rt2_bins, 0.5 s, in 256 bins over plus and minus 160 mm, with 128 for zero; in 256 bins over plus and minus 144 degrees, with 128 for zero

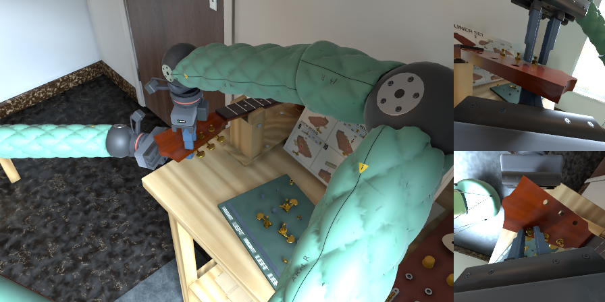R 675 117 1024, -1 0 -100, 95 31 0, 19. L 676 128 973, 7 -98 16, -100 -7 0, 0. Base. Camera 73 -295 1719, 62 33 -71, 46 -89 -1

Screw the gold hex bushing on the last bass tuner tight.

0 128 128 129 128 128 183 218 128 128 128 128 128 128 255 128 128 128
